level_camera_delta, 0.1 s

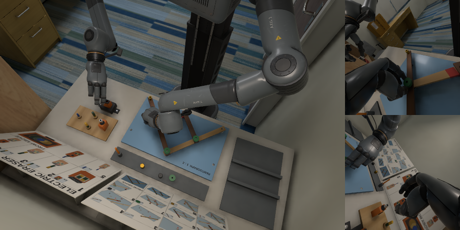R -262 708 450, -18 88 -44, 24 -39 -89, 30, tips 17 23 123, 26 70 124, 6 70 124, -13 40 67. L -52 817 396, -2 100 -1, 67 1 -74, 13, tips 16 -34 122, 25 -66 126, 6 -60 122, -14 -43 56. Base. Camera 1696, 2 88 47, 100 -3 0

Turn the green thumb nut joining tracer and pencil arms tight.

R502499501500500500501t500500500i500500500m500500500r500500499 L509502508502515498487t502489496i499514496m500500500r500500500
